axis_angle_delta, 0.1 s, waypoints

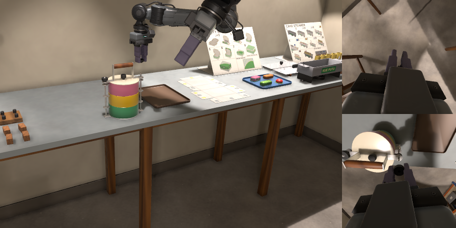R 299 -431 1054, 0 -1 -100, -92 -39 0, 26. L 411 246 1239, 56 0 -83, -47 -83 -32, 14. Base. Camera 777 1030 1469, -37 -84 -41, -92 38 4

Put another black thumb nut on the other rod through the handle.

right position: -0.1 0.1 -4.0; rotation: -0.80 -0.39 -0.46 0.1; gripper: 0.0
left position: 0.0 0.0 0.0
base: 0.0 0.0 0.0
